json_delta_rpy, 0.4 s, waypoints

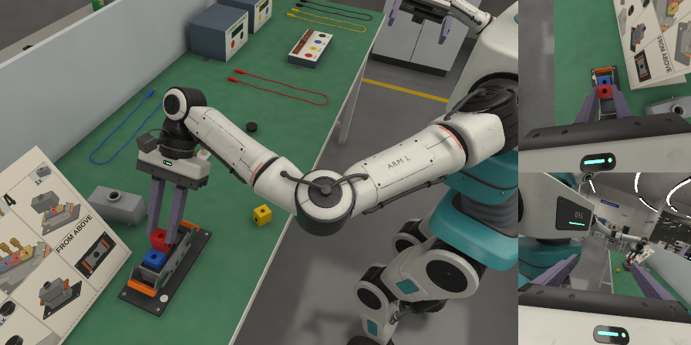R 341 -148 308, -33 94 -7, 93 33 14, 128. L 426 657 118, -17 48 -86, 95 33 0, 33. Base. Camera 4 877 753, 45 -54 -71, -74 -67 4

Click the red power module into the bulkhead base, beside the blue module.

{"right": {"position": {"x": -0.3, "y": -0.3, "z": 0.0}}, "left": {"position": {"x": 0.2, "y": -0.9, "z": -16.6}, "grip": 0.17}, "base": {"forward": 0.0, "left": 0.1, "turn_left": 0.0}}
